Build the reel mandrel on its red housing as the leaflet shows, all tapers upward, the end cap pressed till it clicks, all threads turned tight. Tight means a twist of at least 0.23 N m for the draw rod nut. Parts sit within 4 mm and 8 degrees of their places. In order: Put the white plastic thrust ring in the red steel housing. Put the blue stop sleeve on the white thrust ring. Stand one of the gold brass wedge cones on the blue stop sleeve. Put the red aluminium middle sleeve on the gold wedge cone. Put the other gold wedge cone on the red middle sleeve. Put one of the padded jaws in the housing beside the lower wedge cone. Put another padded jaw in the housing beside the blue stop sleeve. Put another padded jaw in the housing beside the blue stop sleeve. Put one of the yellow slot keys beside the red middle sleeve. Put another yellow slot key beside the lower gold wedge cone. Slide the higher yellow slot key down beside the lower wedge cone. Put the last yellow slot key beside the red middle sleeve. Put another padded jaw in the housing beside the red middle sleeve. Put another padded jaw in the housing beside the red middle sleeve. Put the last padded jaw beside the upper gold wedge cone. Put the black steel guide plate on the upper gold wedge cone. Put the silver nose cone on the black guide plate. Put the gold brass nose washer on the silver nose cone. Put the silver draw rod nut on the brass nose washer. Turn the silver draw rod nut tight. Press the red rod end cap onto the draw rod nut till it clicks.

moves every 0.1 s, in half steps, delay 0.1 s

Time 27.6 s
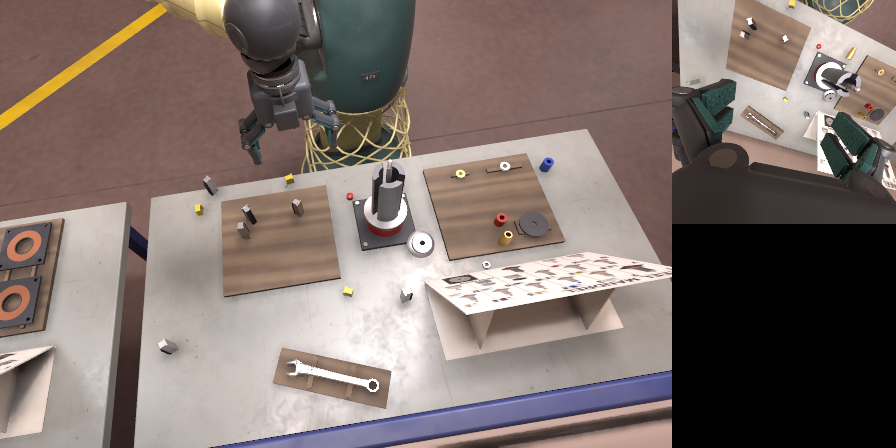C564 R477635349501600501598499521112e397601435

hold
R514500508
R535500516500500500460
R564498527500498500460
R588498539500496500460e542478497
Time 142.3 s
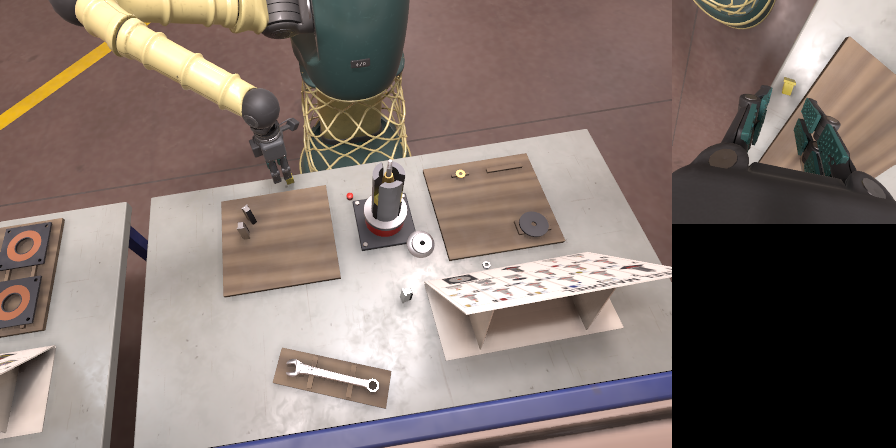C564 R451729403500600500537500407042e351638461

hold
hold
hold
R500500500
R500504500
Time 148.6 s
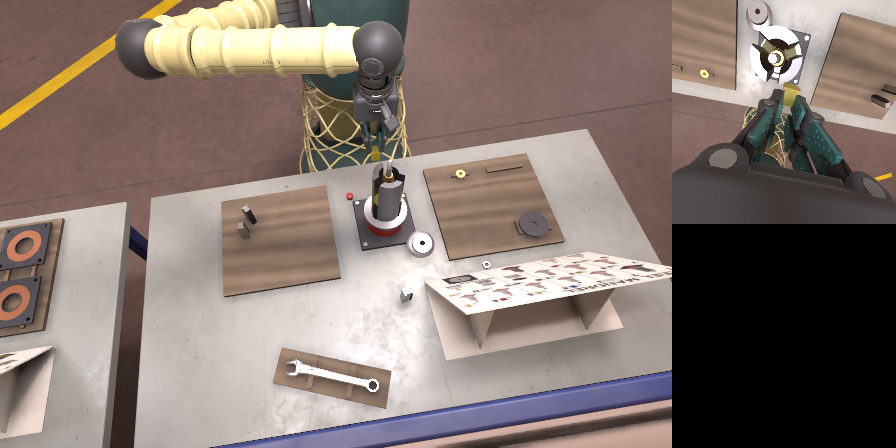C564 R515675382501600501400501491013e400638416

R523522494
R508516497500500498500
hold
hold
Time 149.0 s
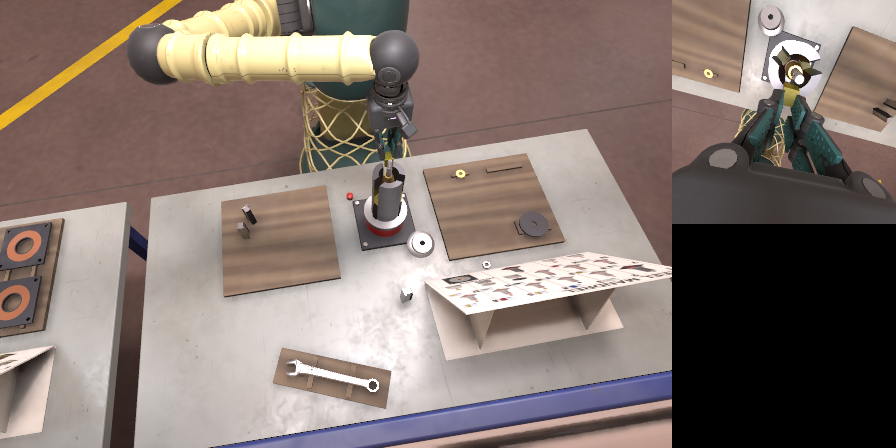C564 R520678380501600501401501486013e406639413

hold
R498506502
R496514501500500502500
R498516500502500502500
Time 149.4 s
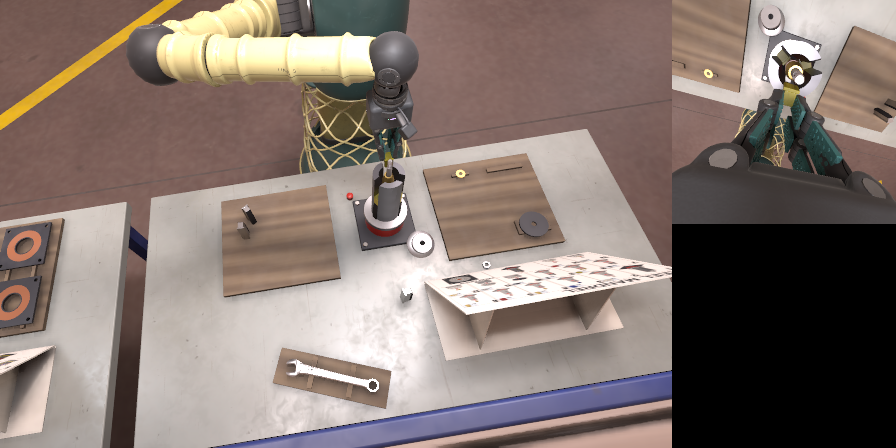C564 R519679381501600501401501487013e405639413

R500516500
R500518500
R500520502
hold
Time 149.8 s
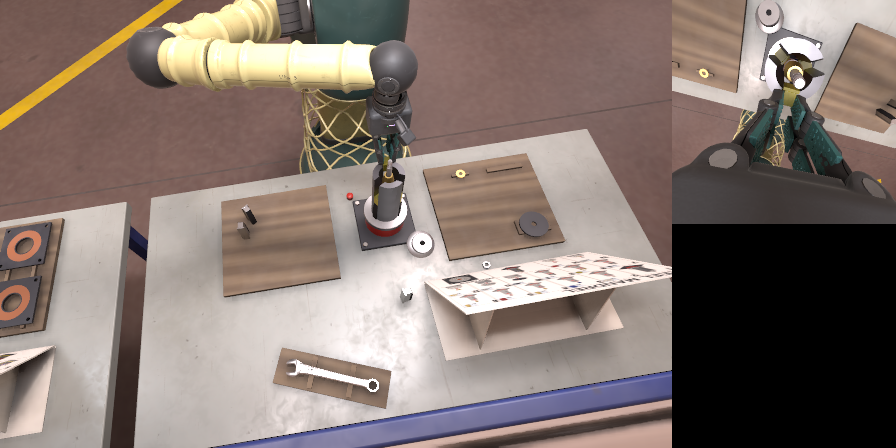C564 R519683380500600502401501487013e405641412

R502504502e501508496
hold
R500500500
R500498500502500500515
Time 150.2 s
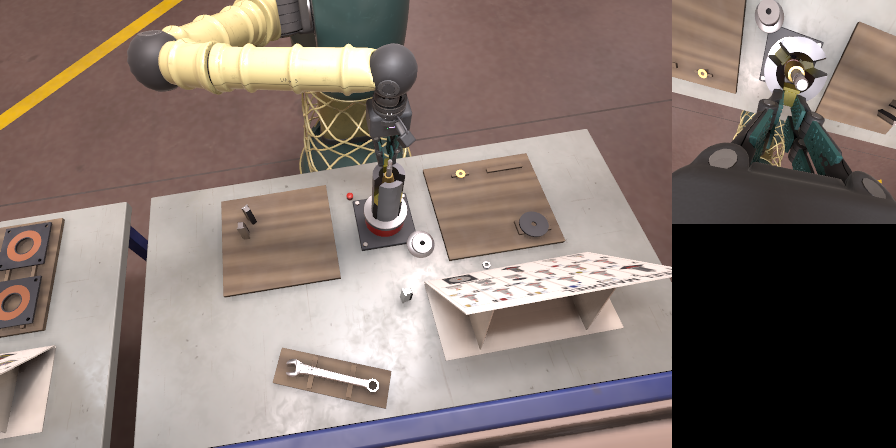C564 R519685381500600502401501487013e405642412

hold
hold
hold
R500496502
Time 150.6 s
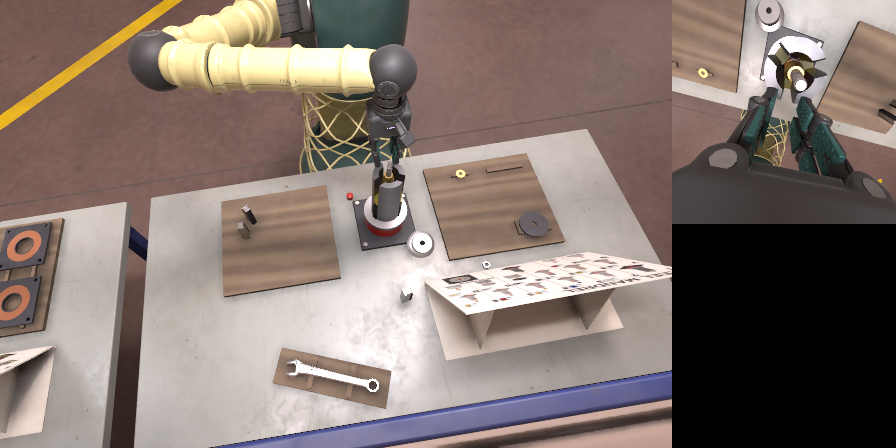C564 R519684380501600503401501487028e405642412

R500478500
R502454500
R502434500e512474508
R503430493498500502514e517474507
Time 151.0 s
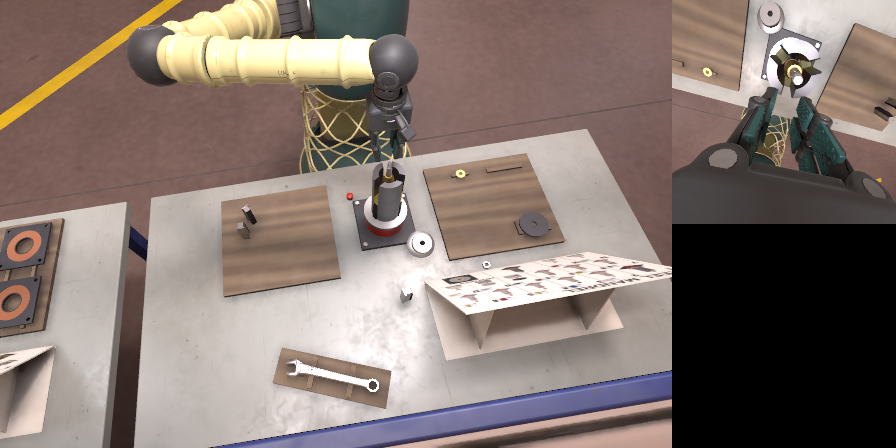C564 R519678380501600503401501487028e405640413

R507446472500504502500e525480502
R513470449500510500500e531490493
R520494419502524500500e544498484
R527512398502542500500e557502480
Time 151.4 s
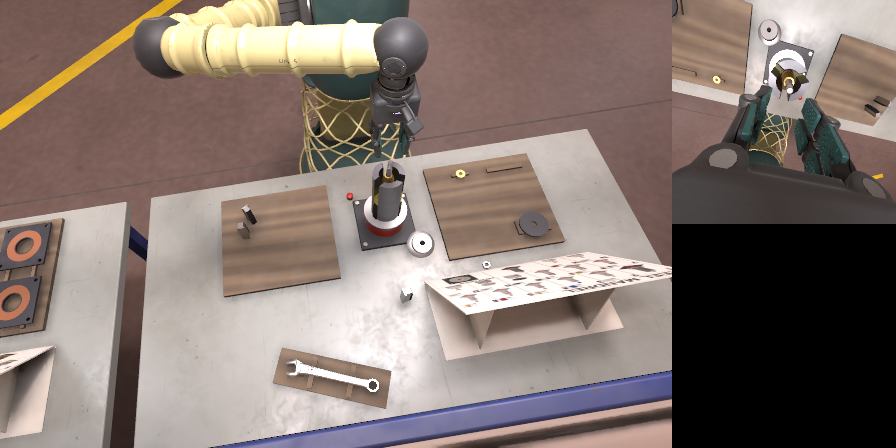C564 R521667372500600503400501492042e410636413

R530536391502558500500e561512475
R526560394504566499500e556522474
R524580402504570499500e546532474
R523592409502570498500e542538472
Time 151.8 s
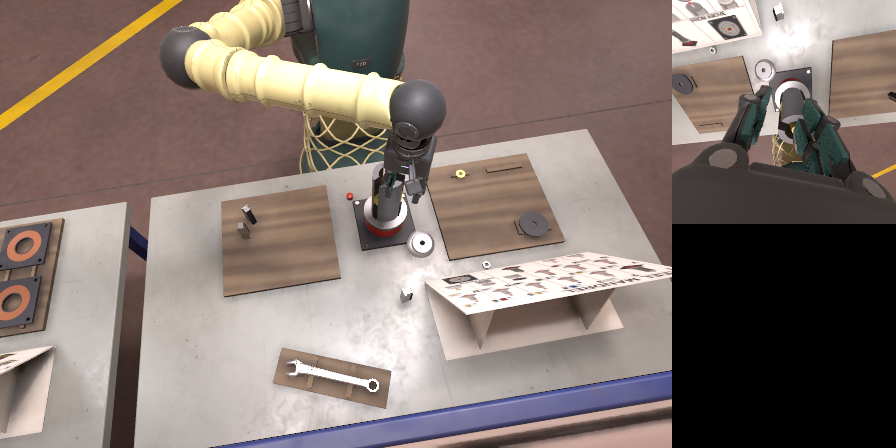C564 R527677349503600507407500536042e423638408

R523596413502570498500e538542473
R521598413501570496500e538546473
R522596415499568496500e539546477
R520594419499562496500e537548479
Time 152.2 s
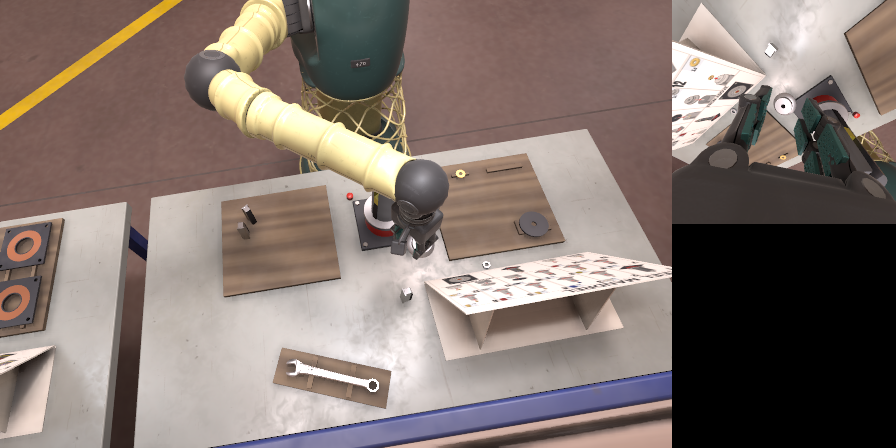C564 R532698329508599507438499578042e433647401

R516590440499544496500e531546478
R510586462498526498500e514540485
R505568481e504532489
R501546492
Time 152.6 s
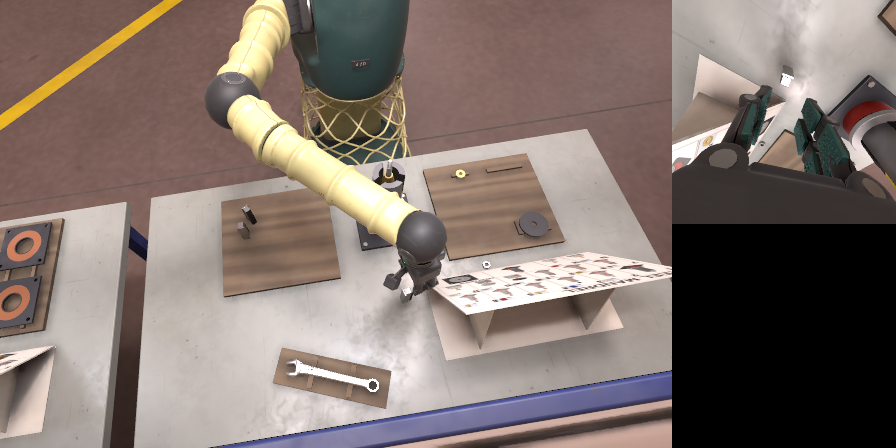C564 R534717318511599505462499593042e440657397

R500524500
hold
R500498500
hold
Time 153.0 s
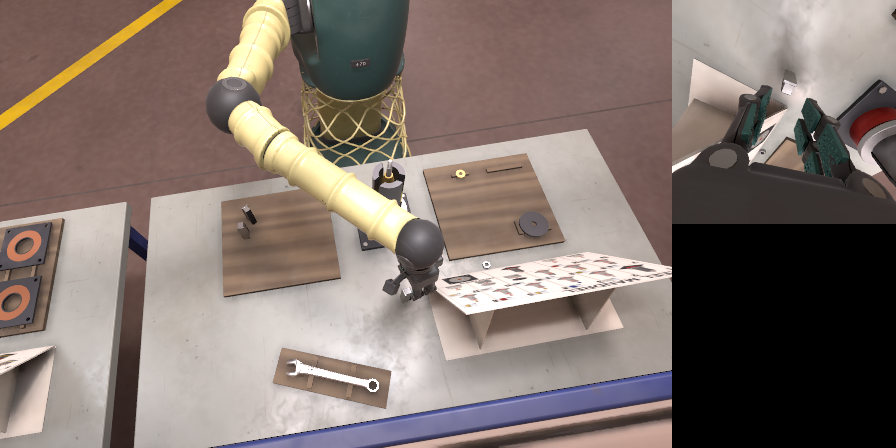C564 R534721317511599505462500593042e440660396

R502500500500502500500
R500504500500504500500
R500508500500504500500
R502512500500506500500
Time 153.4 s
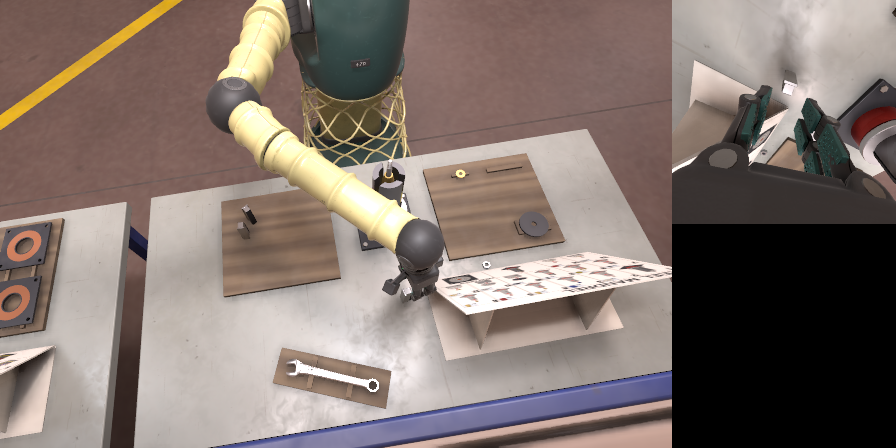C564 R535721317511599504464500593042e440660396

R502512500500506500500
R500510500500506500500
R500510498500506500500
R500512498500506500500
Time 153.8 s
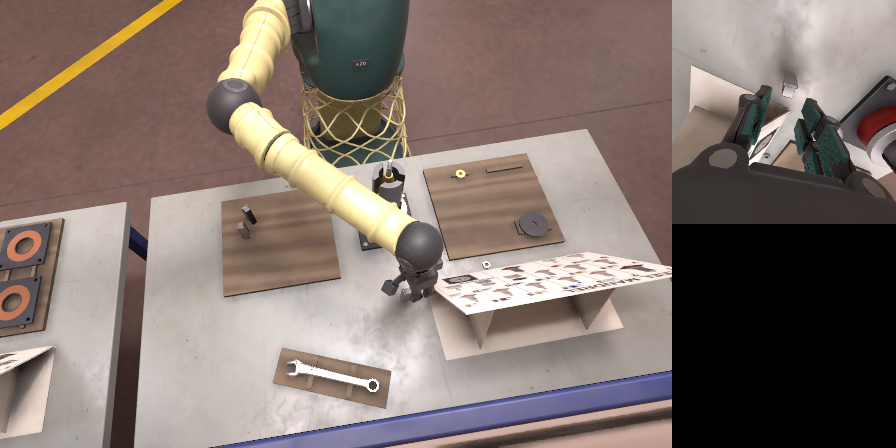C564 R535724317511599504468500595042e440661396

R502512500
R500510500
R500510500
R500510500
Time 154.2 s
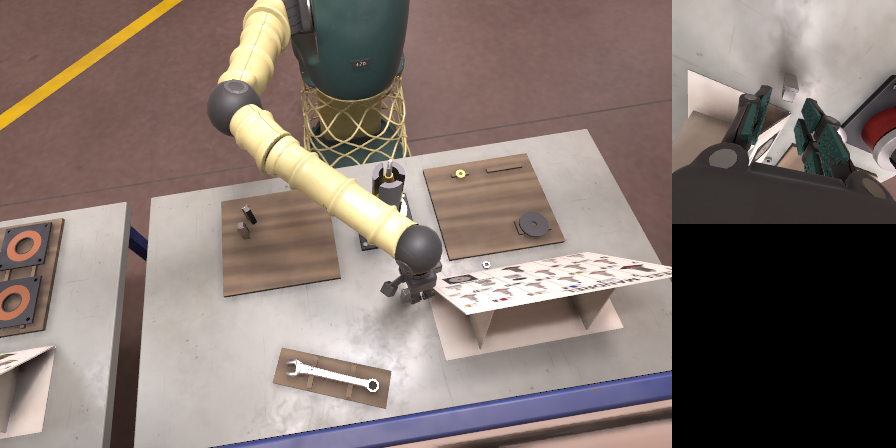C564 R535727317511599504470500595042e440662396

R500510502
R500506502
R500502500
hold
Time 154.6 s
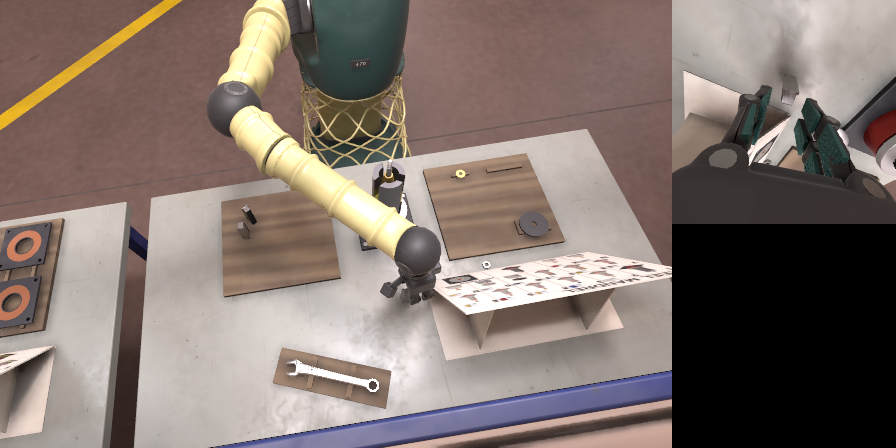C564 R535728317511599504470500595042e440662395

hold
R500500500500500500466
hold
hold
hold
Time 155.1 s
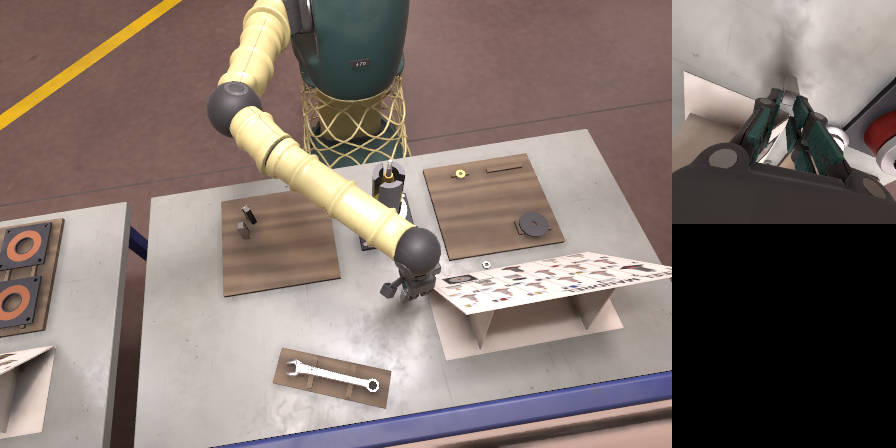C564 R535729317511599504470500595014e440663395

hold
hold
R501476504500500500494e500496500
R501450506
R499422516500506500500
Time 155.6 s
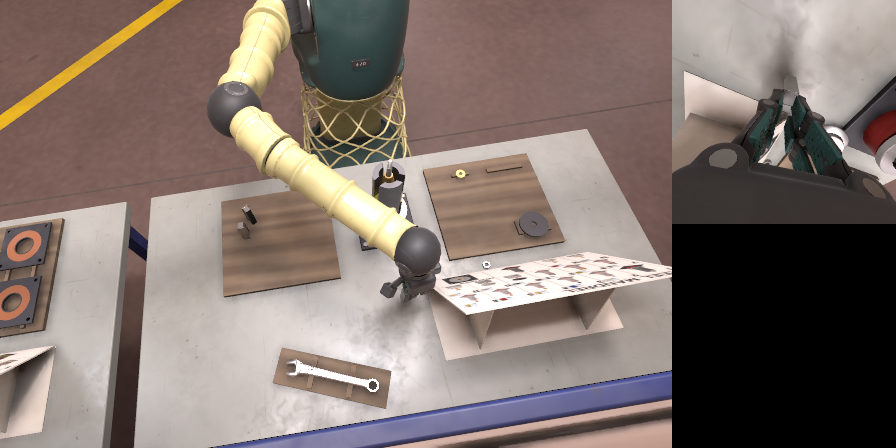C564 R535727317511599504470500595014e440662395

R497404531500512500500e483446519
R496400547500522500500e472442523
R496404558500530500500e466436528
R495406562502532500500e467434530
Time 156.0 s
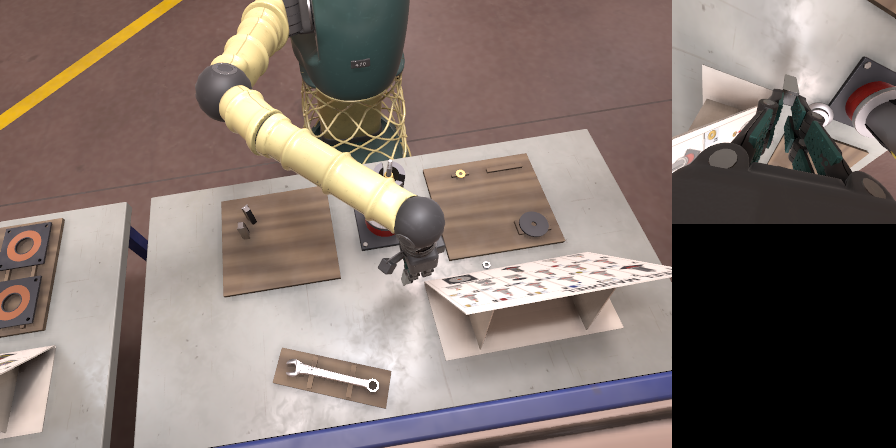C564 R534708323512599502480500598014e436652399

R497406563502532500500e471436531
R497408562502534500500e474438535
R495406562502536500500e476438539
R495406564502534500500e481438540
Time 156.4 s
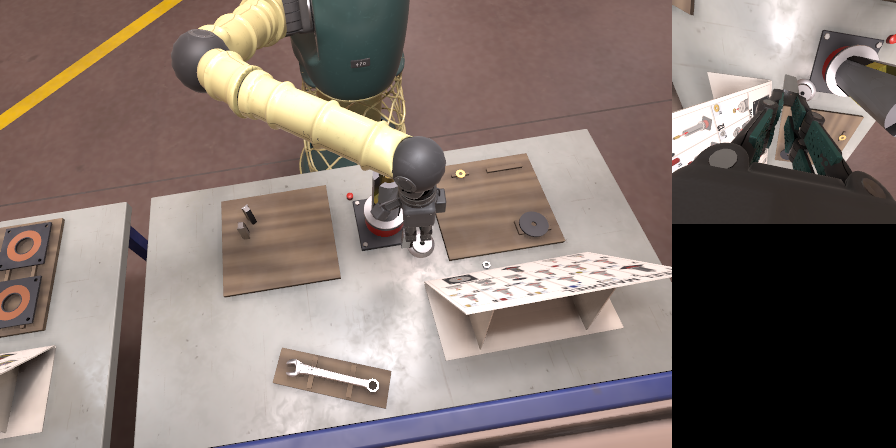C564 R533688337512599499505500600014e429637407

R495406566500534500500e481438542
R496420568500530500500
R494438570502524500500
R494466570502516500500
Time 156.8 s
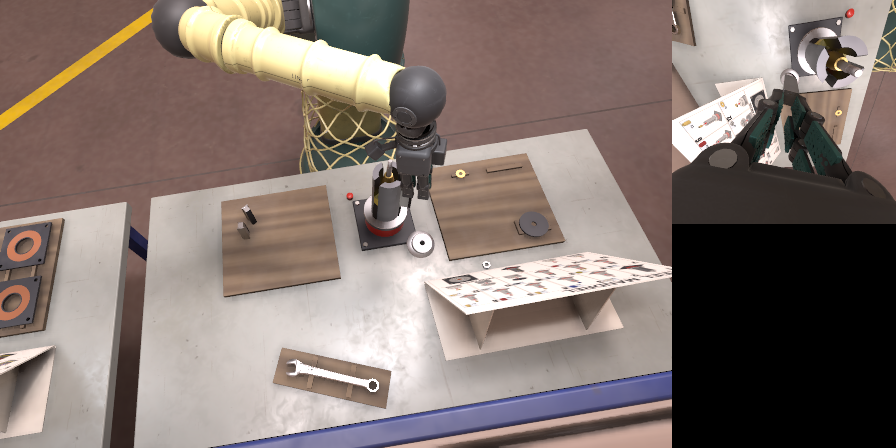C564 R532669351512599496530500596014e423624416

R495492566502510502500e471482521
R496514545
R498526523
R499520508502500500500
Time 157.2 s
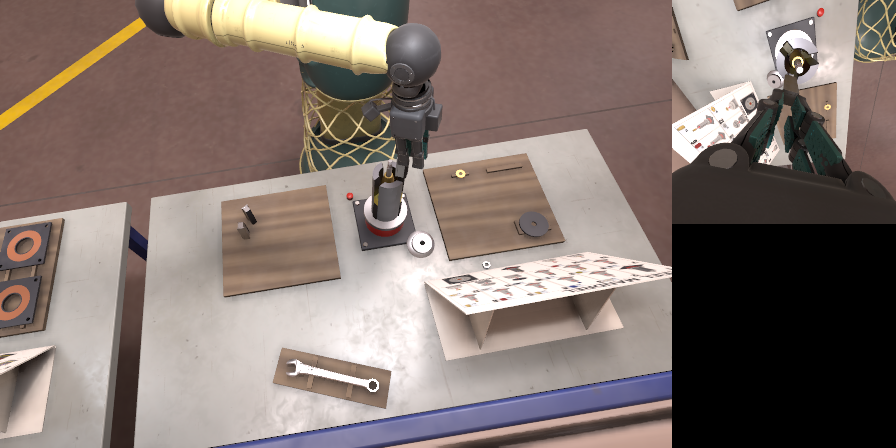C564 R530666364511599495538500593014e418619421

hold
hold
hold
R502506500
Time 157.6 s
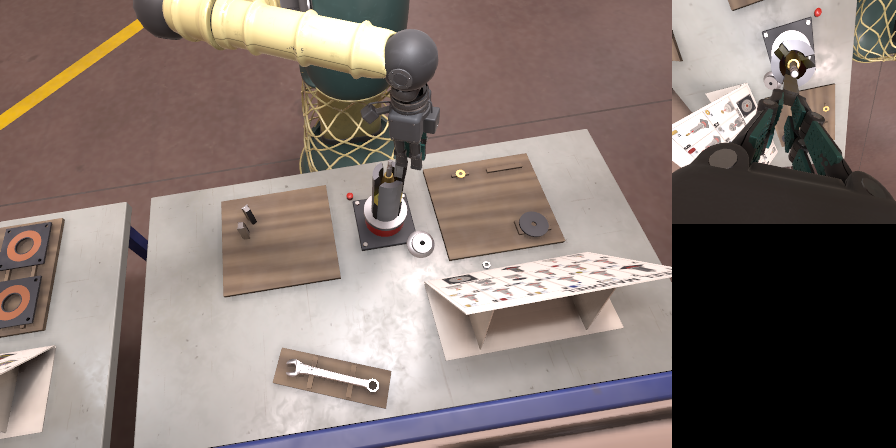C564 R530668365512599496538499593014e417619421

R502512502
R500516502
R500516502
R500520502500500498500
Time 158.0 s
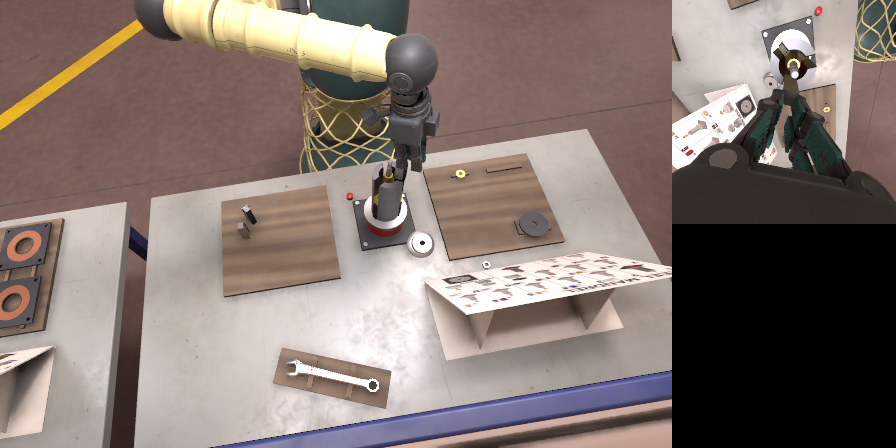C564 R531671365512599496538499593014e417620421

R502526502
R502528502
R502528502500500500500e496514490
R502526502
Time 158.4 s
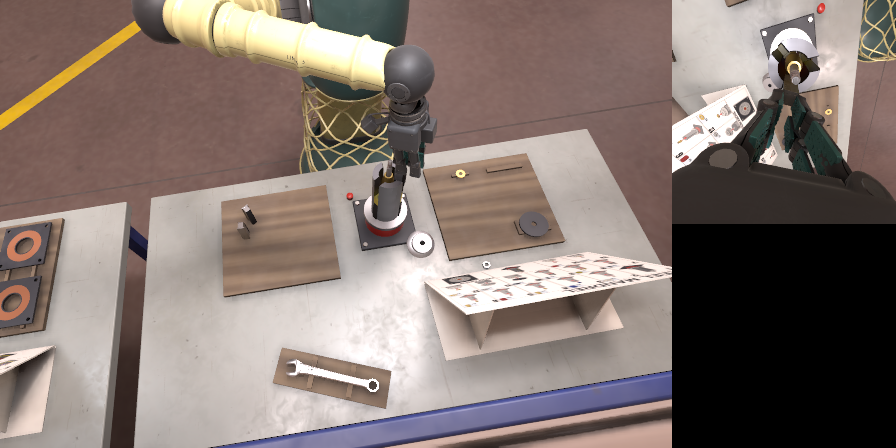C564 R531676365512599496538499593014e416621420

R502526500
R502524502
R502522502
R502512502
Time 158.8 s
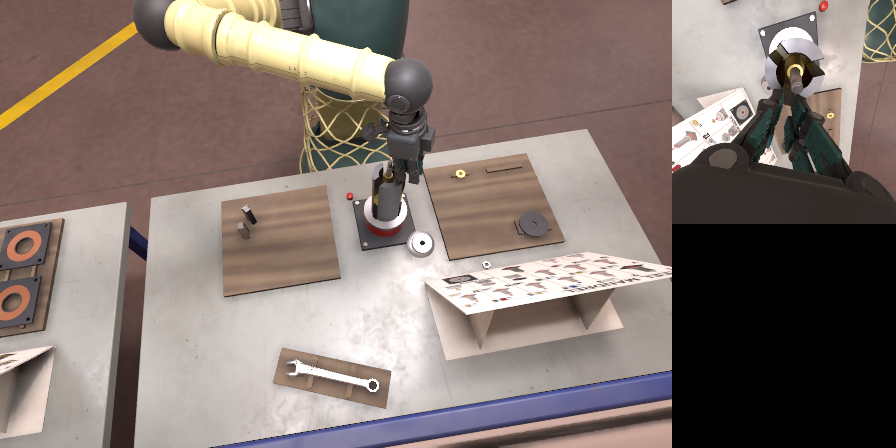C564 R531682365512599496538499593014e415623419

hold
hold
R502500502500500498515
hold
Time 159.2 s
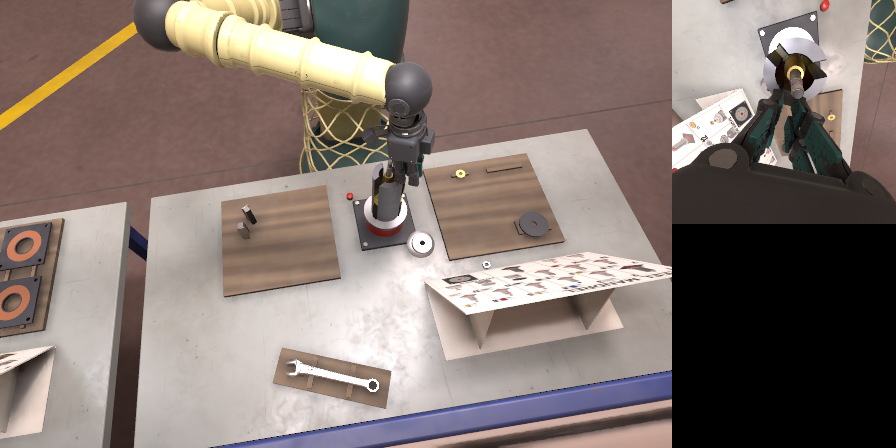C564 R531684365512599495538500593014e415624418

R500500500
hold
R500496500
R500478500
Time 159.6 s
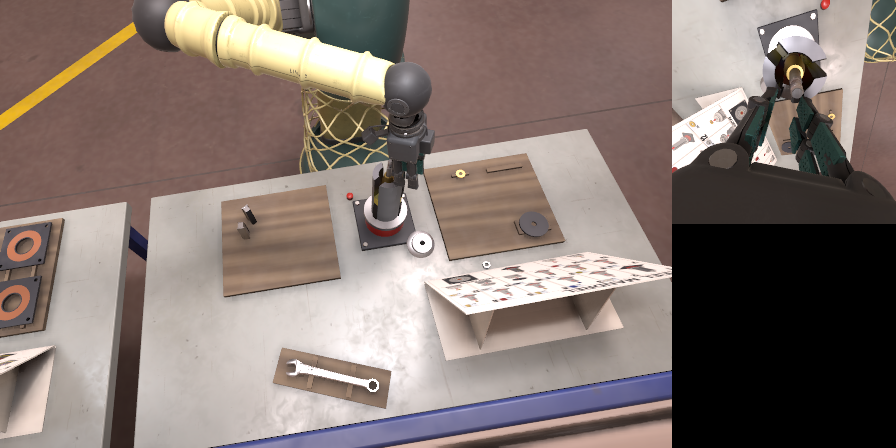C564 R531684365513599495538500593029e415624418

R500456500e503490506
R498438502e506486509
R494432501500500500493e504480513
R476446502e487484517
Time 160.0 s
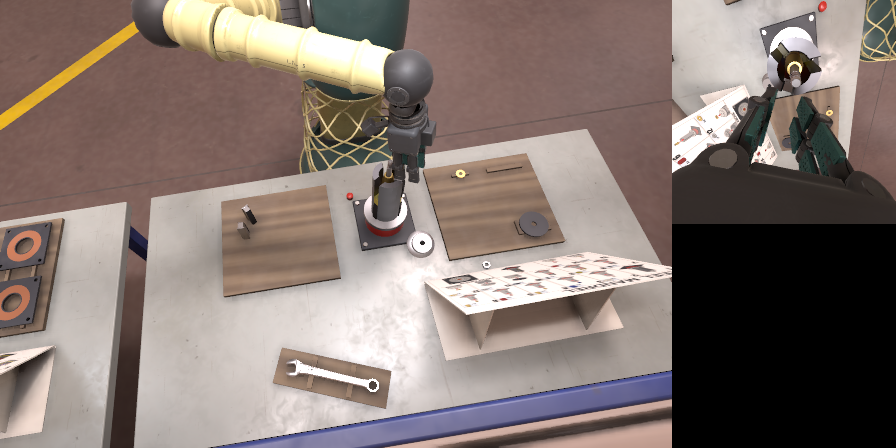C564 R531676365513599495538499593029e415622420

R454470502500502502500e467494518
R427496501502506502500e445504520
R409514502502510502500e425512523
R401530503501512504500e421518524
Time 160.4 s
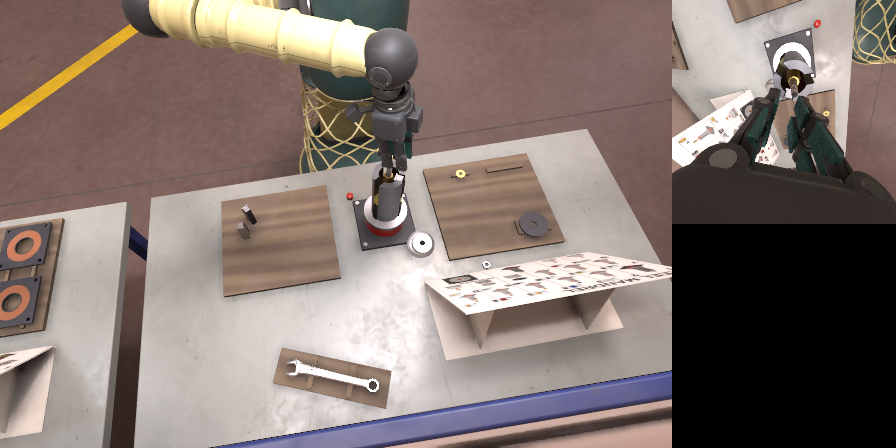C564 R521668366512599496540499592022e408620424

R403542503501514504500e425522525
R405548502503516506500e428522527
R405546502503518506500e431524526
R405544502503518506500e432526528
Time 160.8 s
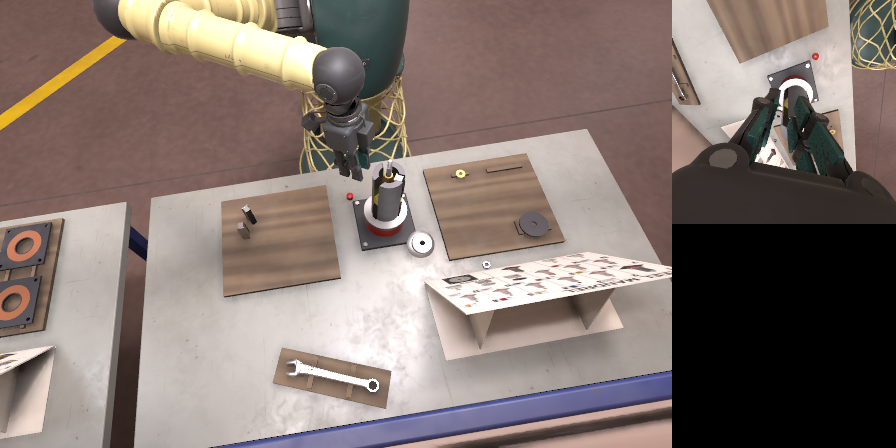C564 R499677366509599495549500587022e391625430

R405546504503518506500e434528530
R405546502503516506500e436528529
R405546502503516504500e436530531
R407546502503518504500e441532533
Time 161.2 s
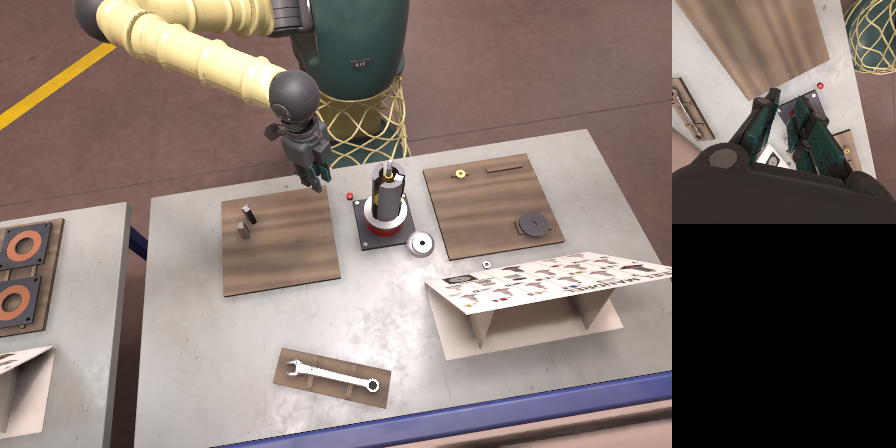C564 R478687367505600496560500580022e376631437

R405546504503518506500e443536532
R405546504503516506500e443536534
R405546504503516504500e445538536
R405548502503516504500e447540536
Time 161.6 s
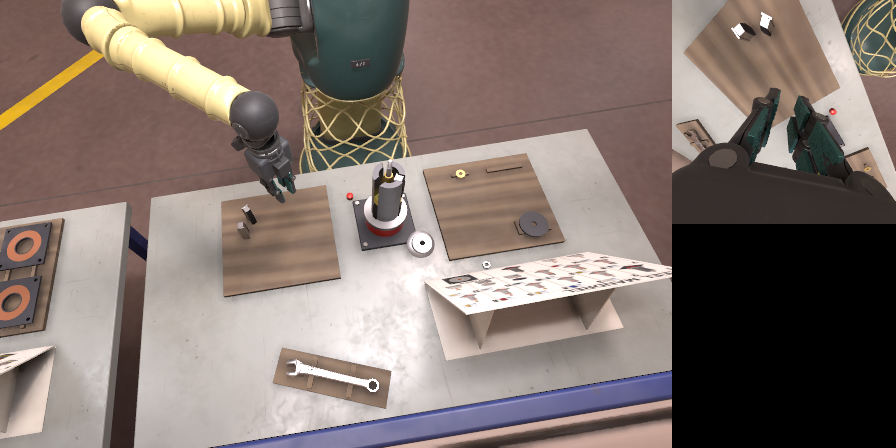C564 R457698368502600498570500571022e362639444

R411550503503514504500e451542533
R433556502503508504500e463538523
R454562502502504502500e476534512
R478554500500502502500e485526505
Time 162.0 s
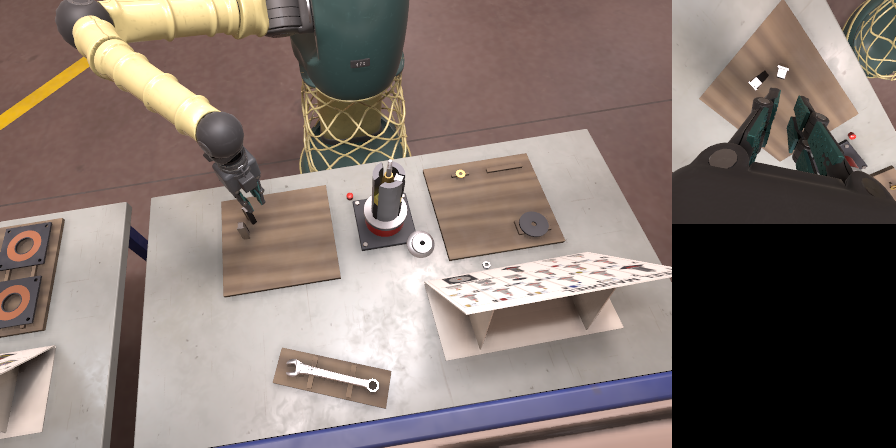C564 R438710368501600500577500564022e351648451

R492540501
R500520502
hold
hold
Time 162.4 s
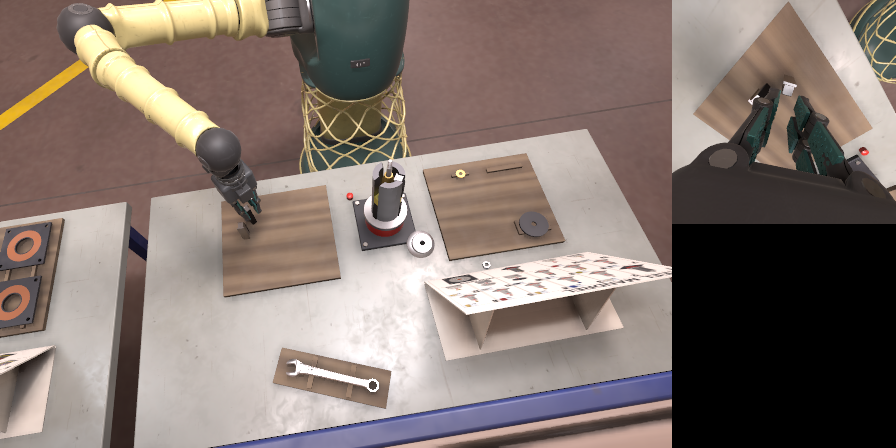C564 R435719369500600500577500563022e349652452

hold
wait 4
R502500500
R500506500
R500510502
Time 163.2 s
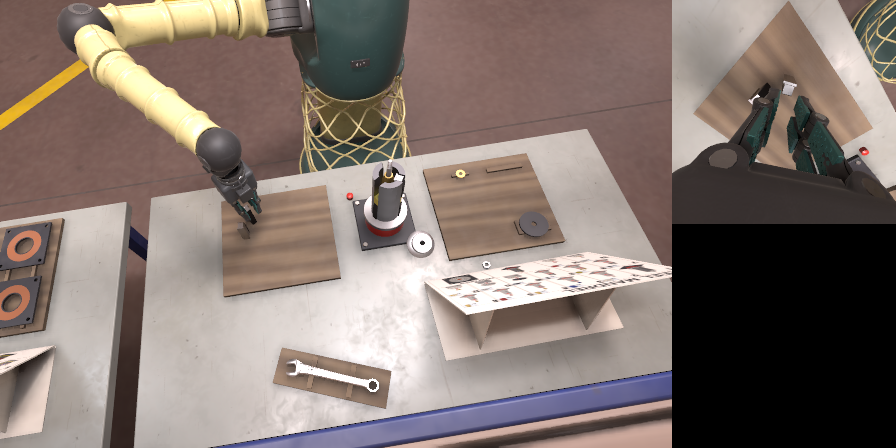C564 R435719368500600500577500563022e349652452

R500510502
R500510500
R500510500
R500510502
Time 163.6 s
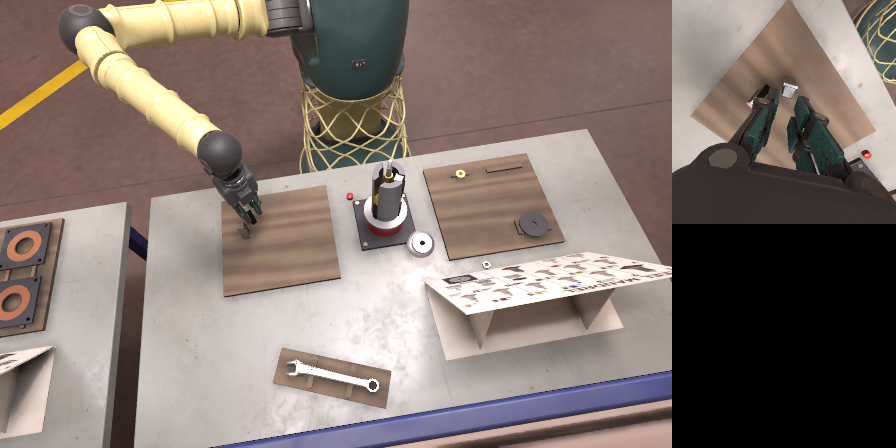C564 R435721369500600500577500563022e349653452

R500512502
R500512500
R502510500
R502510500
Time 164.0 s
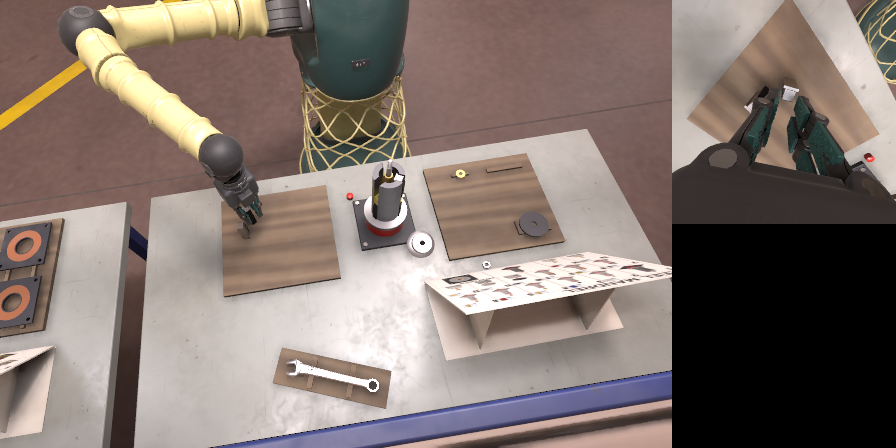C564 R435724369500600500577500563022e349654452

R500510502
R500512502
R500510500
R502506500
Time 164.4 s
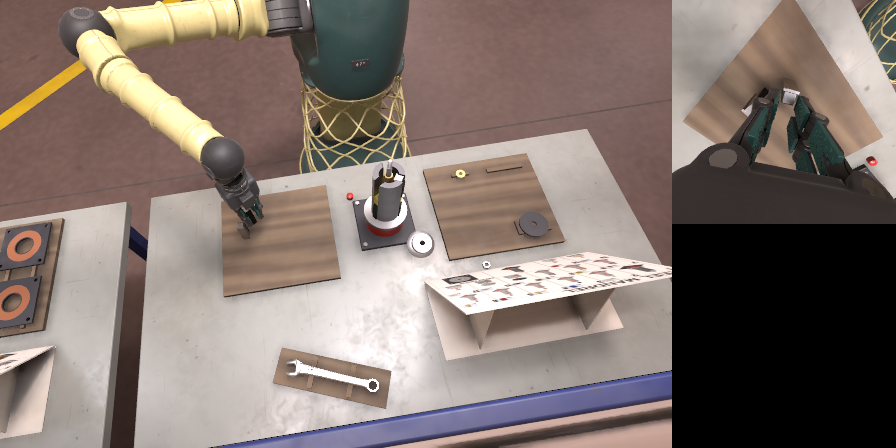C564 R434727369500600500577500563022e349654451

hold
hold
R500498502500500500487
hold
